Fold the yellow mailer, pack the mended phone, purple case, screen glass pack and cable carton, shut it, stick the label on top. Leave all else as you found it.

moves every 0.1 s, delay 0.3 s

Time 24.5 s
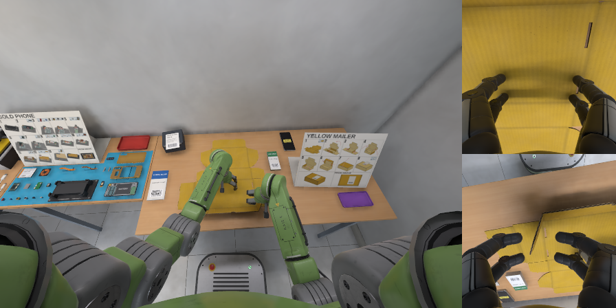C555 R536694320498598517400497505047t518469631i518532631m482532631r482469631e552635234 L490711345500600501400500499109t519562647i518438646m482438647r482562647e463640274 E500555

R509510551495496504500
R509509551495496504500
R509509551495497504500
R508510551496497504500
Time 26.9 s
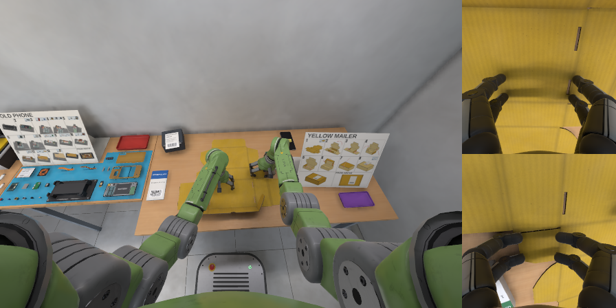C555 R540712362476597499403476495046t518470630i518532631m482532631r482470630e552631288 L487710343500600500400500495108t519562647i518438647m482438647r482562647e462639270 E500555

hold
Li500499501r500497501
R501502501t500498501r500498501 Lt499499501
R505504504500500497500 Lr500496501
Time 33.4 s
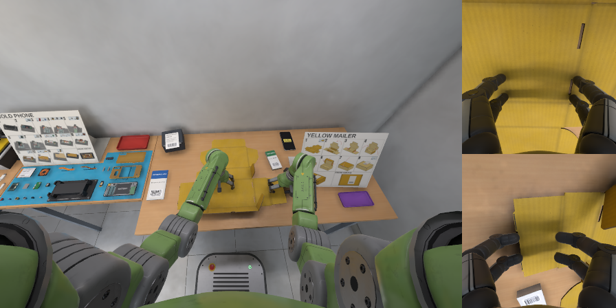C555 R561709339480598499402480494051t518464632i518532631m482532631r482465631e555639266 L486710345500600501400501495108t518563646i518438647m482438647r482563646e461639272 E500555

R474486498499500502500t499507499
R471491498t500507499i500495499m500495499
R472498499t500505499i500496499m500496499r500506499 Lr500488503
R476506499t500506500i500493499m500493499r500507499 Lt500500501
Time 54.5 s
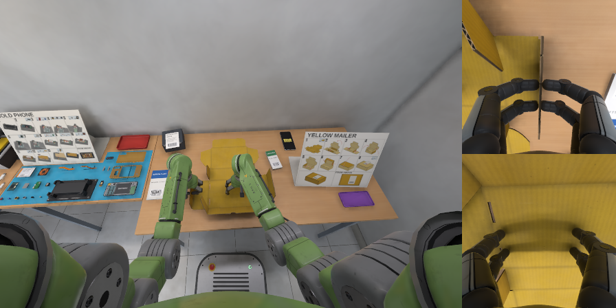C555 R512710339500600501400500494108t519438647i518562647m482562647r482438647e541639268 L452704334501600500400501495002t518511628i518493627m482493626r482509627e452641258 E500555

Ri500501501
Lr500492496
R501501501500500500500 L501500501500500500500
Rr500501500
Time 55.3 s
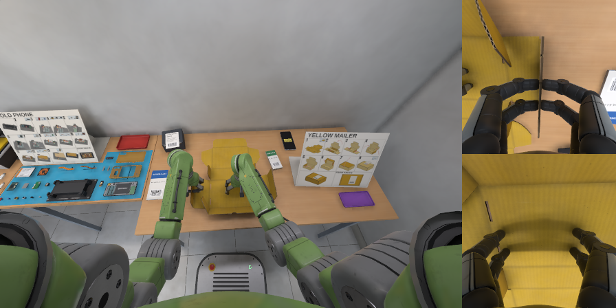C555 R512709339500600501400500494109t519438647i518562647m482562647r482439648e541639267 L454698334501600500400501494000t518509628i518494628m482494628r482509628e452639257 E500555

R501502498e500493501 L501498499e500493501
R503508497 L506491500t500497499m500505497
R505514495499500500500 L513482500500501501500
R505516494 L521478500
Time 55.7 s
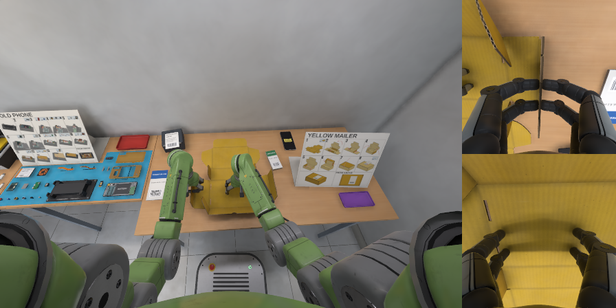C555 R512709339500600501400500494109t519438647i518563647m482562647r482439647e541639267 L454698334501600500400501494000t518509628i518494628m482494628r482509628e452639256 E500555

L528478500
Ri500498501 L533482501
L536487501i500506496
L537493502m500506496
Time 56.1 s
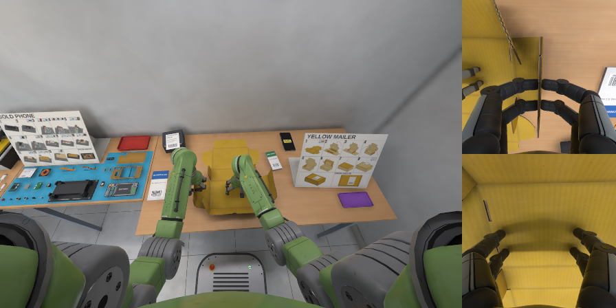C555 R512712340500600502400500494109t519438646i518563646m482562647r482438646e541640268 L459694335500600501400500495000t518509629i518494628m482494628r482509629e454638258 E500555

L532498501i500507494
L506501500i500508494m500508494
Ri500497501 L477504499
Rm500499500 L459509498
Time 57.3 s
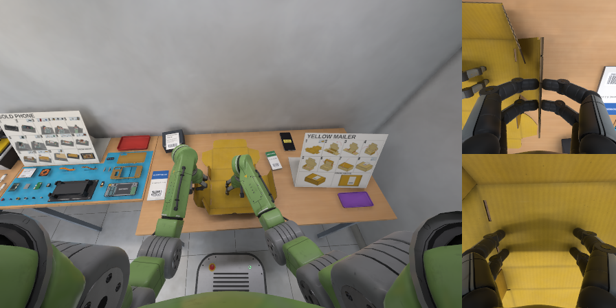C555 R512712340500600501400500494109t519438646i518563646m482562646r482438646e541639268 L459692334500600500400500495002t518510629i518492629m482492629r482511628e453637259 E500555

Li500491501r500508502
Ri500495502 Lm500494502r500506502
Lm500497501
Ri500495502 Lr500502500
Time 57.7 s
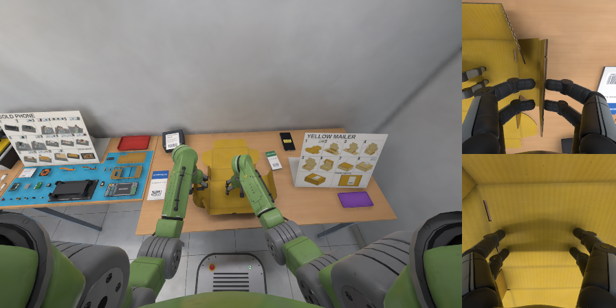C555 R512712340500600501400500494109t519438647i518563646m482562646r482438646e541639268 L459691334500600500400500495015t518516629i518485630m482485629r482516629e453637259 E500555

Rm500499500 Li500499500r500501500
R504514495t500505499i500494500m500494500r500505500 L503488503r500499500
R502511496i500495500 L506468506r500499500
R500508497t500505500m500494500 L508462515499500500500
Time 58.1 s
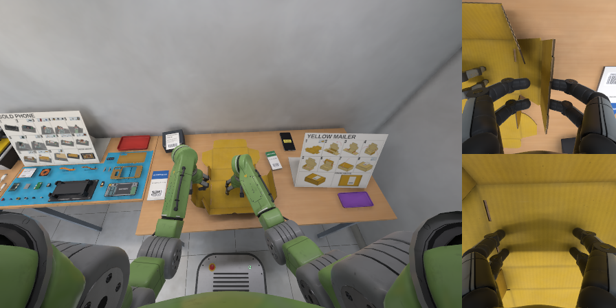C555 R512711340500600501400500494109t519438647i518563647m482562646r482438647e541639269 L459691334500600500400500495026t518521630i518479630m482479631r482522630e453637259 E500555

R498504499t500505501i500493501r500507501 L508471527498499499500
R496501500i500492501r500508501 L508485540497499498500
R495498501 L508495549496500498500
R497500502t500503500r500506501e499498501 L508503549496500498500e505486554
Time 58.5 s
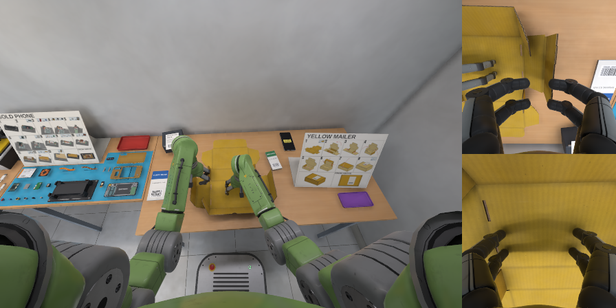C555 R511712339500600501400500494107t518439646i518562646m482560646r482437646e540639268 L461680338500600500400500495026t518521630i518479630m482479631r482521630e454634262 E500555

R499505501 L508509543498500498500
R500509498t500502500 L510518533499500498500
R501514498t500499501i500497501m500497501r500504501 L512526525501500498500
R501515498t500505501i500490501m500490501r500512501 L509524515
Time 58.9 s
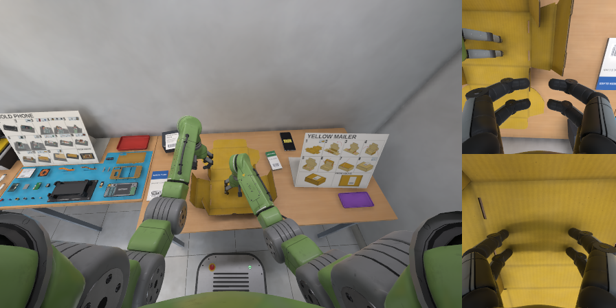C556 R510711339500600500400500494096t518444647i518555646m482555646r482444646e540638268 L464679356503600493400503494026t518521630i518479630m482479631r482521630e456626282 E500555

Rt500511501i500483501m500484501r500520501 L504514508
Rm500484501
R503516497t500510500i500487501m500487501r500516501
Rt500507500i500493501m500494501r500508501
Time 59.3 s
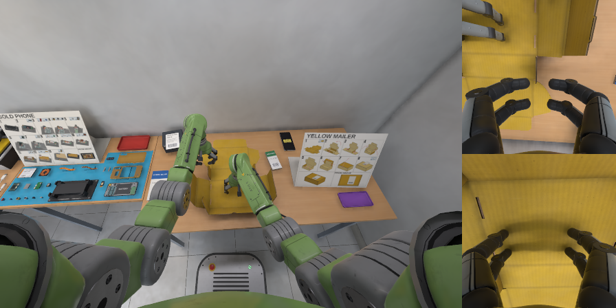C555 R509711341500600501400500494095t519443647i518554646m482553646r482443646e539638271 L468687367505600493400505494026t518521630i518479630m482479631r482521630e457623295 E500555

R504516496t500505500i500497501m500497501r500505501
Rt500502500i500499501m500500501r500502501 L501503501499500500500
Rt500501500i500500501m500501500r500501501 L503513504498500500500
Ri500501501m500501500r500500501 L505523507496500500500
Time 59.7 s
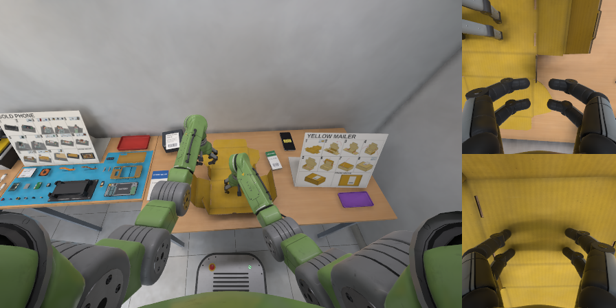C555 R509711341499600501400499494086t519448647i518550646m482549647r482449646e539638271 L468688367505600494400505494026t518521630i518479630m482479631r482521630e457624295 E500555

Rt500499500m500502500r500499501 L506529507495500500500
Ri500501501 L506528508495500501500
Ri500502501 L506529508495501501500
Rm500503500r500498501 L506525507496501501500e506466532
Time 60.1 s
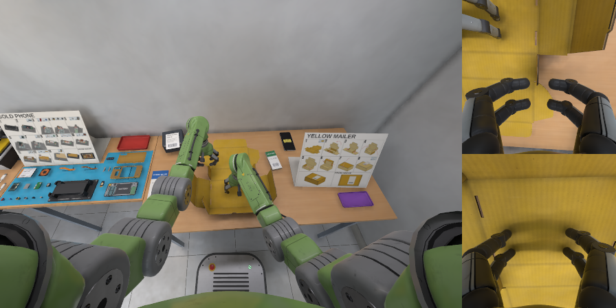C555 R509711341499600501400499494086t519448646i518551646m482550646r482449646e539638271 L469694368505599490400505494026t518521630i518479630m482479631r482521630e458622298 E500555

L503515504
L501505502500500500500
Rt500498500
Lt500497500i500503500m500503500r500497500
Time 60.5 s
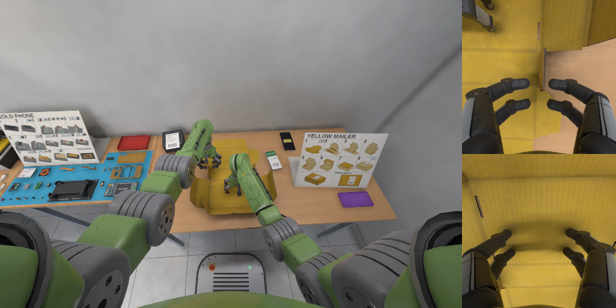C555 R509711341499600501400499494086t519448646i518551646m482550646r482449646e539638270 L472704370504598483400503495026t518521630i518479630m482479631r482521630e460612311 E500555

Lt500495500i500505500m500505500r500495500
Lm500505500
L501501501t500497500i500505500m500505500r500495500
Lt500498500i500505500m500505500r500495500
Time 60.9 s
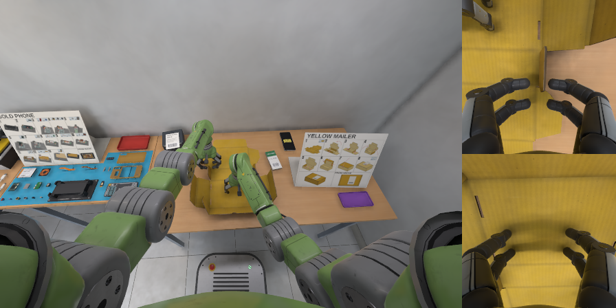C555 R509711341499600501400499494086t519448646i518551646m482550646r482449646e539638271 L472704370504598483400503495023t518519630i518480630m482480631r482520630e461610313 E500555

Lt500498500i500505500m500505500r500495500
Lt500497500i500505500m500505500r500495500
Lt500497500i500505500m500505500r500495500
Lt500496500i500505500m500505500r500495500
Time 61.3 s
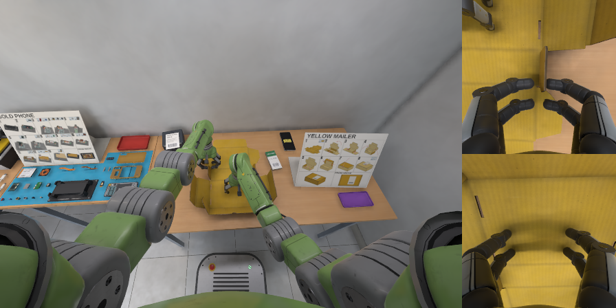C555 R509711341499600501400499494086t519448646i518551646m482550646r482449646e539638270 L472704370504598483400503495013t519515630i518486630m482486631r482514631e461610312 E500555

Lt500496500i500505500m500505500r500495500
Lt500496500i500505500m500505500r500495500
Lt500496500m500503500
Lt500499499i500503498m500503498r500497498
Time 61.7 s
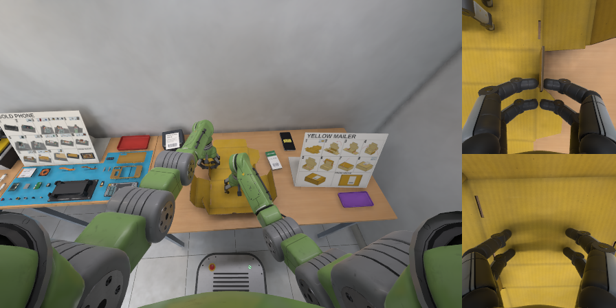C555 R509711341499600501400499494086t519448646i518551646m482550646r482449646e539638270 L472704370504598483400503495004t519511630i518492631m482492631r482508631e461610312 E500555

Lt500497497i500506495m500507495r500494495
Lt500495496i500510493m500510493r500490493
Lm500510493
Lt500494497m500511494r500490494
hold
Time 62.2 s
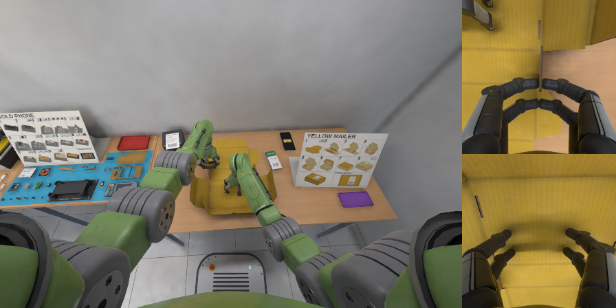C555 R509711341499600501400499494086t519448646i518551646m482550646r482449646e539638270 L472704370504598483400503495000t519509630i518494631m482494631r482506631e461610312 E500555

Li500510495
L501500501
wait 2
L501501501
hold
L501499500
L501494494500500502500
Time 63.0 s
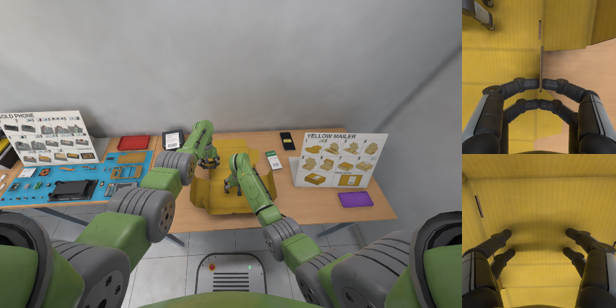C555 R509711341499600501400499494086t519448646i518551646m482550646r482449646e539638270 L472704370504598483400503495000t519509630i518495630m482495630r482506630e461610312 E500555

L501489486500500504500e501528469
L502487479503500503500e499538457
L502488475506501501500e497537451
Re500504500 L501490473510501501500t500492495i500510493m500511493r500488494e495535445
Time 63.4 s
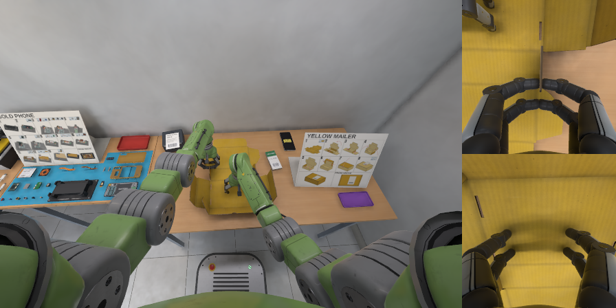C555 R509711341499600501400499494086t519448646i518551646m482550646r482449646e539638270 L472704369503599483400503495000t519509631i518495631m482495630r482506630e461612310 E500555

L501494472514500501500e494533440
L502498471517500501500e493530436
L502501472518500501500
L501506473517500501500
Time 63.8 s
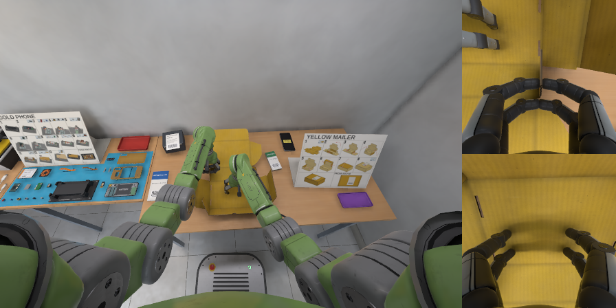C555 R509712341499600501400499494086t519448646i518551646m482550646r482449646e539639270 L473700360500600493400500495000t518509631i518495631m482495631r482506630e460629290 E500555

L501510474516500501500
L501513478513500501500
L501514482511500501500
L500514488507500500500i500512491r500490496
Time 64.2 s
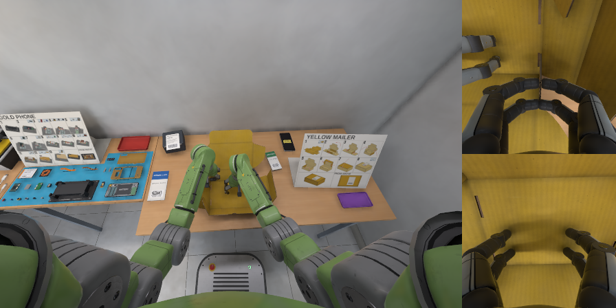C555 R509713341499600501400499494087t519448646i518551646m482550646r482449646e539639270 L473699351499598519400500495000t519509631i518494632m482494630r482505630e457640264 E500555

L500512492504501500500
L500510496
hold
L500509499
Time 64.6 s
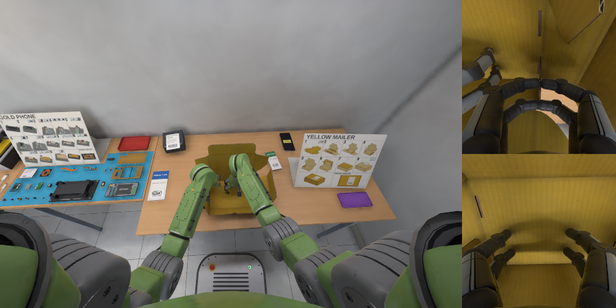C555 R509713342499600501400499494087t519448646i518551646m482550646r482449646e539639271 L474701345498593537400500494000t519508631i518494632m482494629r482505628e453643248 E500555

Lm500512495r500491498
R504511496t500502500i500493500m500493500r500506501
R507492494501500499500t500507501i500486501m500486500r500513501
R511471491503500499500t500513500i500478499m500478499r500521500
R515454493505500500500t500516499i500476497m500477497r500523497
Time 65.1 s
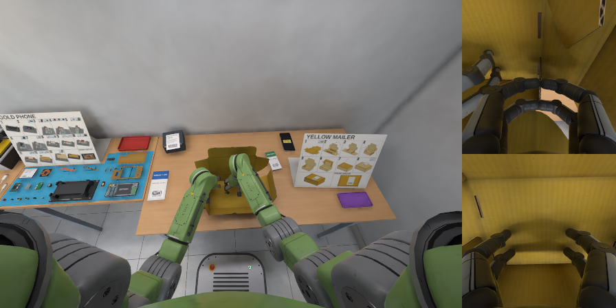C555 R509713341499600501400499494087t519448646i518551646m482550646r482449646e539639271 L474702344498592540400500495000t519508631i518494632m482494629r482505628e453643246 E500555

R522455491505500500500t500513498i500483497m500483497r500518497
R523471493503500500500t500494500i500508495m500508495r500492495
R514488496t500495496i500508489m500508489r500492489
Rt500500491i500504487m500504487r500496487
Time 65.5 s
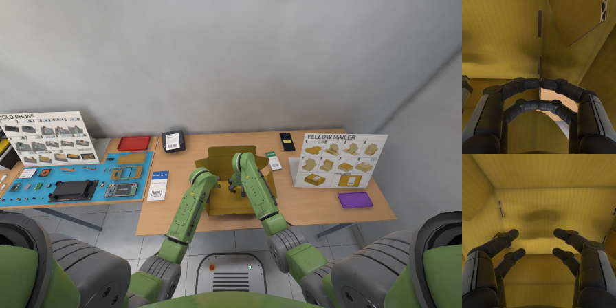C555 R514700338500600506400500494049t519463646i518528645m482528645r482471645e542640263 L474701343498592539400500495000t519508631i518495632m482494629r482505628e453643245 E500555

Rt500510486i500502493m500503493r500500492 Li500512490r500492499
R500500500500500500500t500510489i500499496m500499496r500502496 L500500500500500500500
Rt500507497i500498499m500499499
Rt500501505i500491497m500491497r500508497 Li500512491r500489495
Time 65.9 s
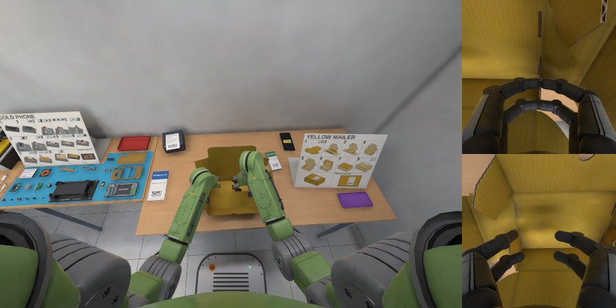C555 R519695336499600508400500494052t519462640i518531633m482531633r482469633e545640259 L474701343498592540400500495000t519508631i518495632m482494629r482505628e452643245 E500555

Rt500504503i500486494m500486494r500513494
Rt500506496i500487494m500486494r500514494 L500504499
Rt500500494i500506501m500505501r500495501 Lt500492495i500513491m500512493
R510495497501500500500r500490504 L500510499498500500500t500492494i500514490m500513492r500487493
